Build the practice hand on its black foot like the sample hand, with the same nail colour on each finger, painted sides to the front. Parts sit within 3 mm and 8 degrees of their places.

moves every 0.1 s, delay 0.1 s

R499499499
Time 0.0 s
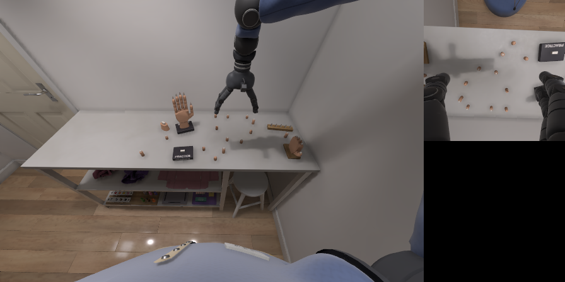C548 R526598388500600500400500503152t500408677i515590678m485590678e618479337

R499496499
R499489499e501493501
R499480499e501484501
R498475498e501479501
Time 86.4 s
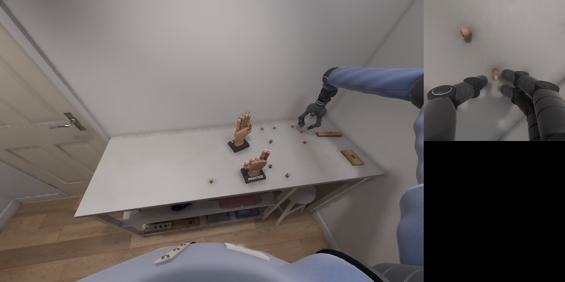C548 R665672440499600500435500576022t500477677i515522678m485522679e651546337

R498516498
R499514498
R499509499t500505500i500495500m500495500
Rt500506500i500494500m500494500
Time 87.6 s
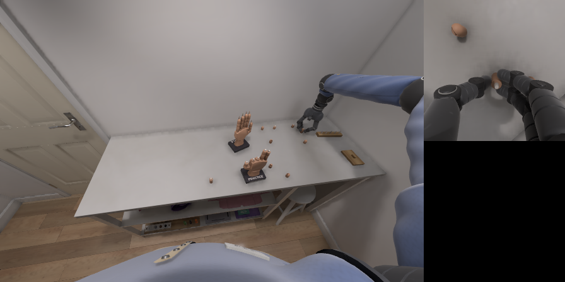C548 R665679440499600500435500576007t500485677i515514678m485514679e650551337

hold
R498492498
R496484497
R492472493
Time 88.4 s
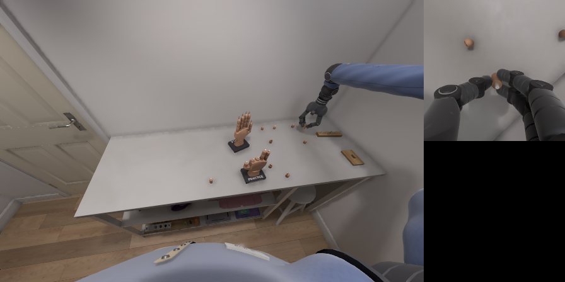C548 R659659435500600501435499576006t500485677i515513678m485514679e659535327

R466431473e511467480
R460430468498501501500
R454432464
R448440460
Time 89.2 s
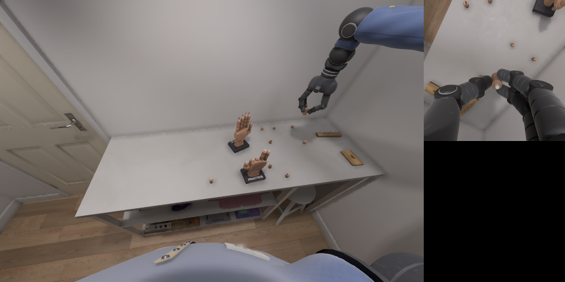C548 R621610405500600501436499576006t500485677i515513678m485514679e669511307

R443496455e493470493
R442499454e494481497
R443499456499501501500e492484500
R444500456e489481503
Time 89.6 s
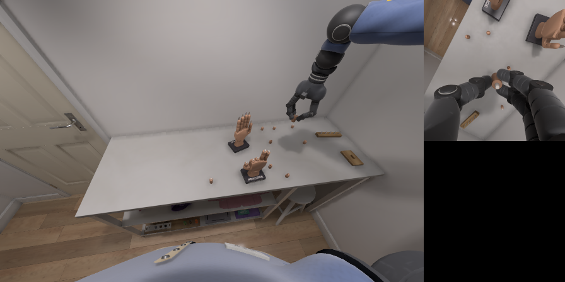C548 R596609386501600501436500577006t500485677i515513678m485514679e665500305

R444499456e488485507
R447499459e489491509
R452499463e488494511
R458499468e489495511
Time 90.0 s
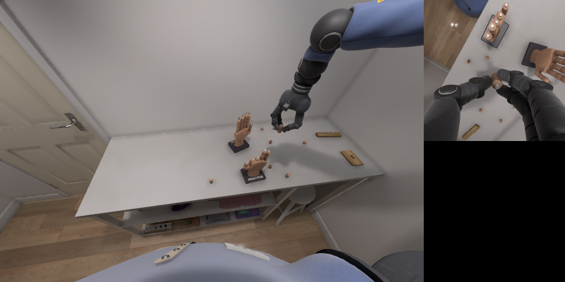C548 R574609368501600501437500577006t500485677i515513678m485514679e659493309

R463500471499501501500
R469501476
R474504480
R481514485
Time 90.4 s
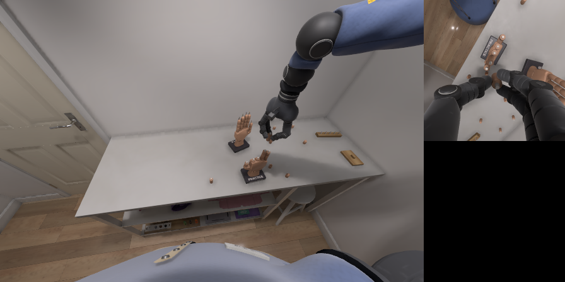C548 R560610356501600501437500578006t500485677i515513678m485514679e653490315

R487523490e495511514
R492529493e497516514
R496530496e503527513
R498524498e506527510
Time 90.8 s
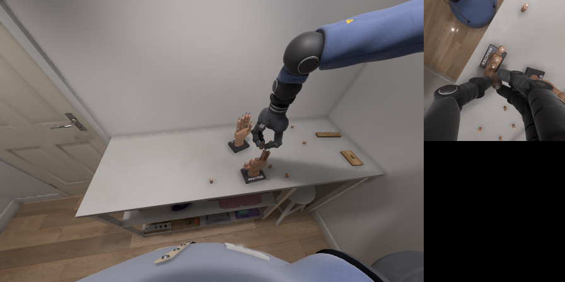C548 R555621352500600500437500578006t500485677i515513678m485514679e651497323

R499515499
R499506498
hold
hold
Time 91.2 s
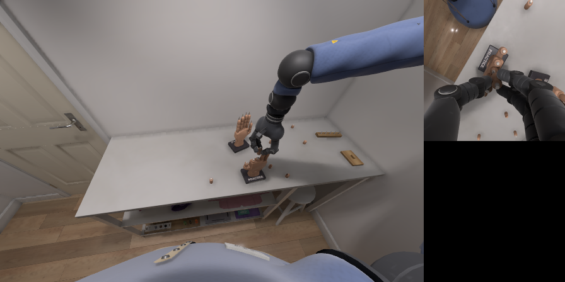C548 R555627352500600500437500578006t500485677i515513678m485514679e651501324

hold
R501505498501500501500
R502510496502500502500
R502512496502500502500
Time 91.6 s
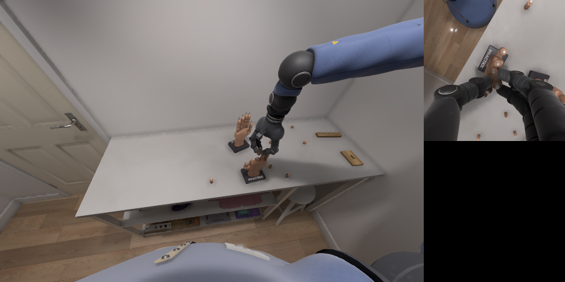C548 R556629352499600501437498578006t500485677i515513678m485514679e654504323

R501510498502500501500
R499507498
R498503498
R498501499
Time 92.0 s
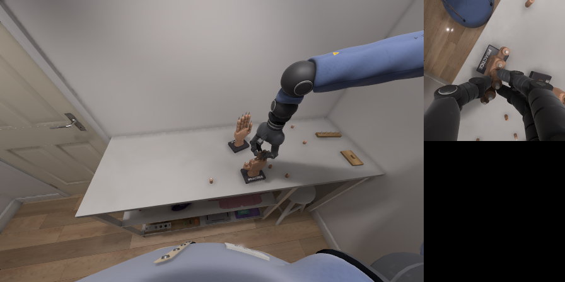C548 R556633351497600503437496578006t500485677i515513678m485514679e654507324

R499501499
R500501499
R499501499
R499501499
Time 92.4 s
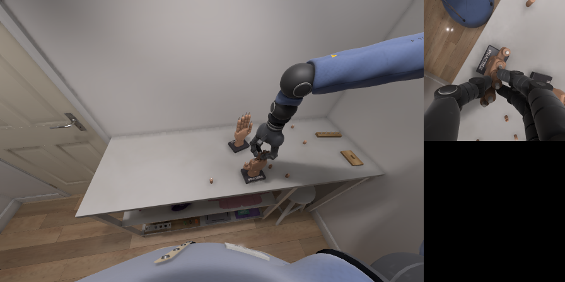C548 R556634351497600503437496578006t500485677i515513678m485514679e655508324

R499501499
hold
hold
hold
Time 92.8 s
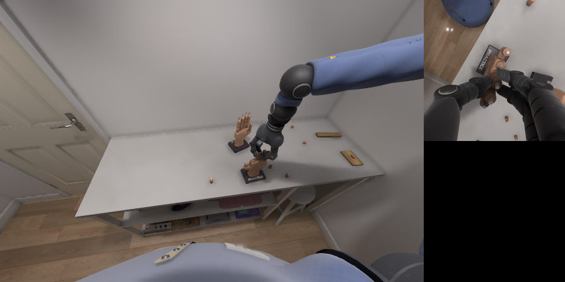C548 R556635351497600503437496578006t500485677i515513678m485514679e655508324

R498501499t500504498i500497499
R498503499
Ri500498499
Rt500503499m500497499
Rt500501500i500499500m500499500
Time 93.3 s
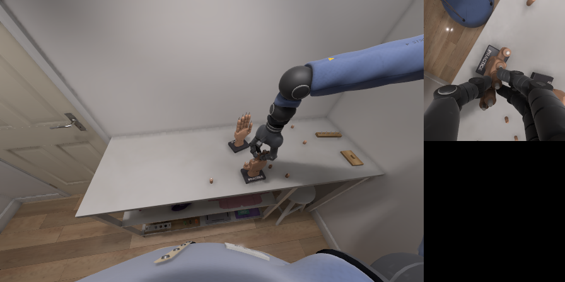C548 R556636351497600503437496578006t500485677i515513678m485514679e654509325

Rt500499500i500501500m500501500
Rt500498500i500502500m500502500
Rt500497500i500504500m500504500
Rt500496500i500505500m500505500
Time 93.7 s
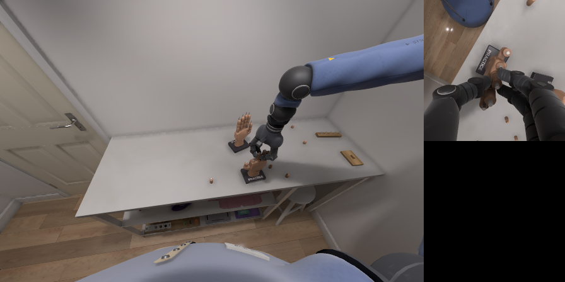C548 R556636351497600503437496578011t500483677i515515678m485516679e654509325

Rt500495500i500507500m500506500
Ri500504500m500503500
hold
hold
R499497499t500499500i500501500
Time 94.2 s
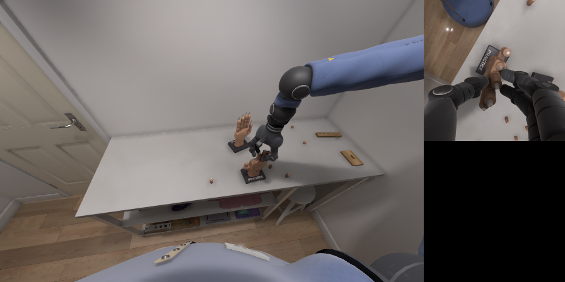C548 R556636351497600503437496578020t500478677i515521678m485521679e654509325

R499490499e504495493
R499481499e504489490
R499465499e506482484
R500452501e507477479
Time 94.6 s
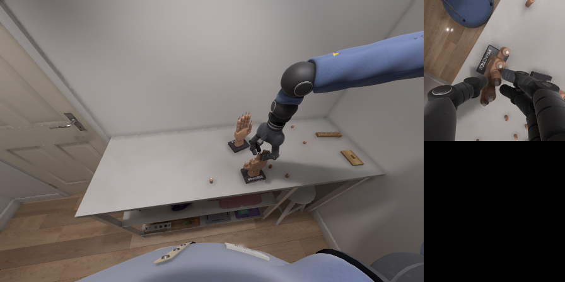C548 R556630351497600503437496578022t500477677i515521678m485521679e655503321

R503446506e508475476
R506448513e507478477
R510460520e507486482
R515473527e506494488
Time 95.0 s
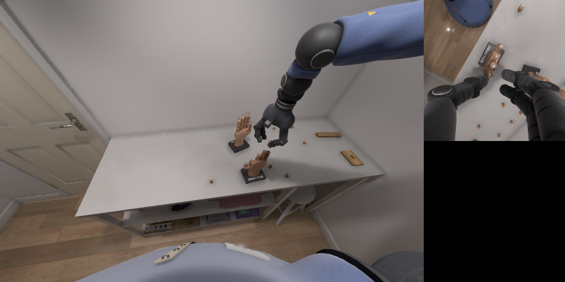C548 R559608356497600504437495578022t500477677i515522678m485521679e657493312

R520486534e505501494
R524495539499499499500e504506500
R528498545e502507503
R531499550e500506505
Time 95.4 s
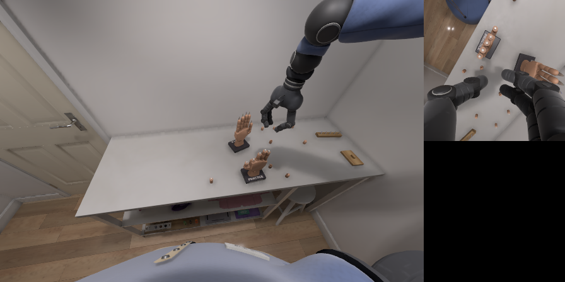C548 R569603372497600502437497577022t500477677i515522678m485521679e658494311

R533500553e497505508
R535502555e493506512
R534510555501499498500e491509517
R535521556e488514523
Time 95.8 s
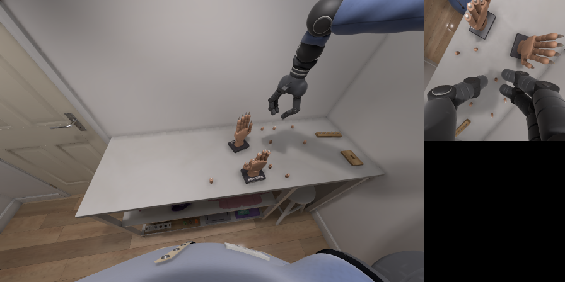C548 R584604396497600501436498577022t500477677i515522678m485521679e655496316

R535534557e486520528
R536546556501500498500e485526531
R535556554e482533536
R532562551501499499500e480537536
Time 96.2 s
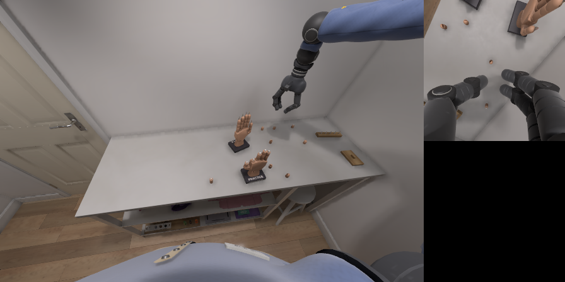C548 R598618418498600499436499577022t500477677i515522678m485521679e650502326

R529566546e479543536
R526566541e478545534
R522565534502500498500
R517561528
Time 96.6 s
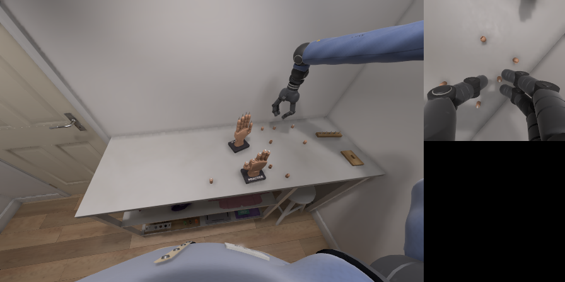C548 R612650441498600498435500576022t500477677i515522678m485521679e637524344

R512551520e486548519
R508541514502499499500e493548512
R504528506502499499500e497539507
R500516502e498525504
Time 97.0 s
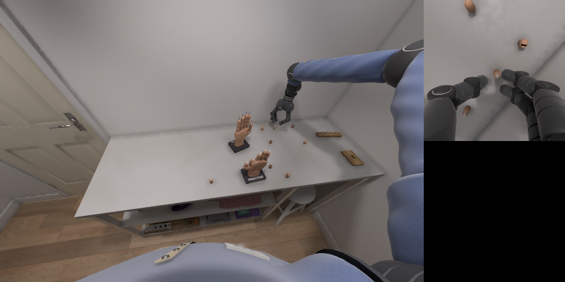C548 R618672449499600499435500576022t500477677i515522678m485521679e634541349

R498506500
R498502498
hold
R499498499
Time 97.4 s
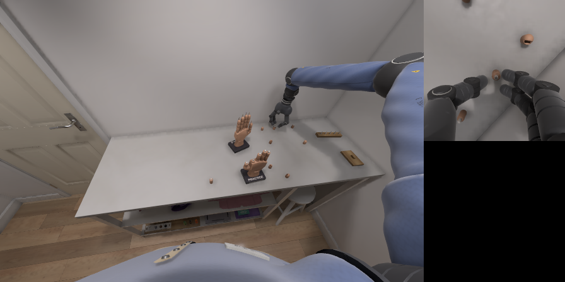C548 R618675450499600500435500576022t500477677i515522678m485521679e634544350

R499499499
R499502499
R499506499
R499512499
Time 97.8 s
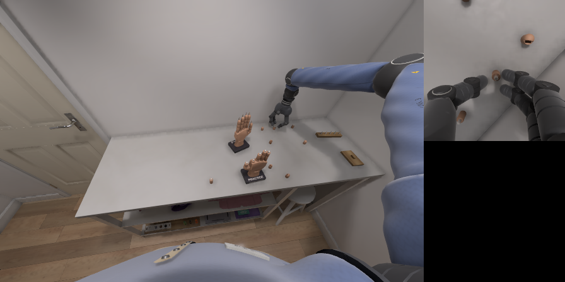C548 R618677450499600500435500576022t500477677i515522678m485521679e634545350

R499515499
R499514499
R499508499t500505500i500495500m500494500
R498503498t500506500
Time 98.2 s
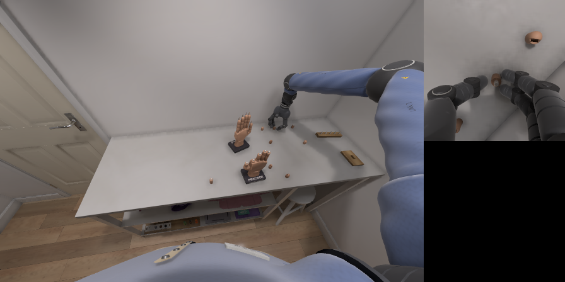C548 R618683450499600500435500576020t500478677i515521678m485520679e633549351

Rt500506500i500494500m500493500
Rt500506500i500494500m500493500
Rt500506500i500494500m500493500
Rt500501500i500494500m500498499
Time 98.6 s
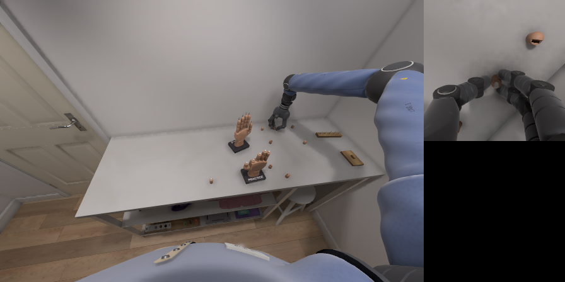C548 R618684450499600500435500576007t500484678i515514679m485513680e633549351

Rt500504498i500498499m500496498
Rt500506497i500497498m500494497
Ri500499498m500495498
Rt500505498i500498499
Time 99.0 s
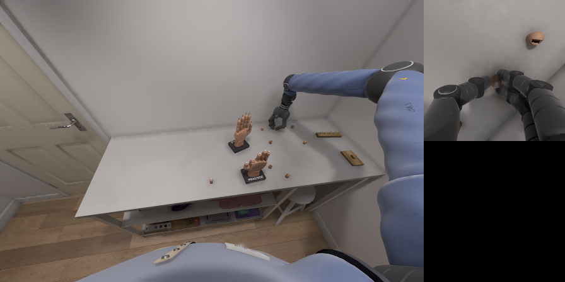C548 R618684450499600500435500576006t500484677i515514678m485513679e633549351

R499497499
R499492498
R497484495
R494472490
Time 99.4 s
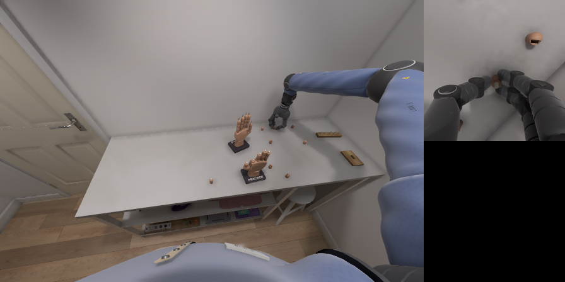C548 R618681449500600500435500576006t500485677i515514678m485513679e634547349

R490460485e511478491
R486447478i500497499e514469487
R482438473e516464483
R477433465499501500500t500505498e518464479
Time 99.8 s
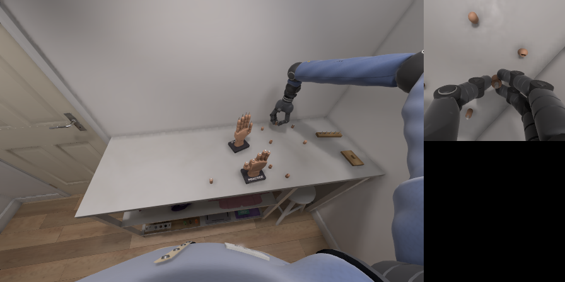C548 R612659441500600501435499576006t500485677i515514678m485513679e643532341

R473433459e519466476
R468434453e518468475
R465438448498501501500e516470475
R463447444e515476476
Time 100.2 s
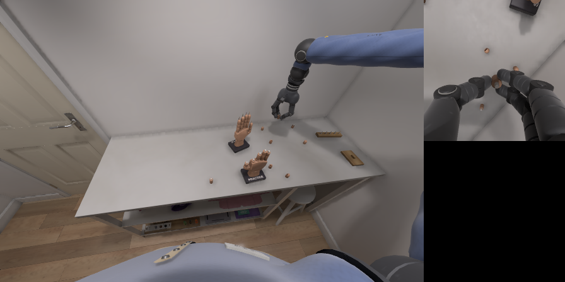C548 R599630421500600502436499577006t500485677i515514678m485513679e653517329

R463460442e512482480
R462475442e511490484
R462486443e508493488
R462494443498501500500e502484490
